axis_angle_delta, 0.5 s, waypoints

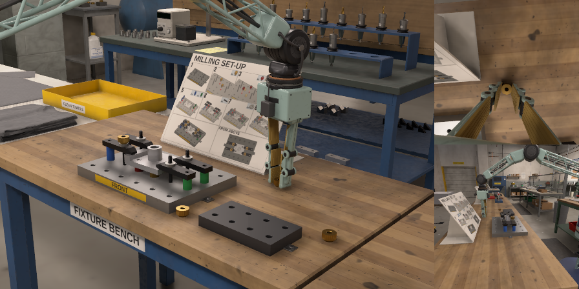R 1035 -232 878, 0 0 -100, -22 -98 0, 30. Camera -124 -1056 1436, 70 63 -32, 67 -74 1

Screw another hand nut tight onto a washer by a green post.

position: -1.1 1.2 5.3; rotation: 0.00 -0.03 1.00 6.5; gripper: 0.0
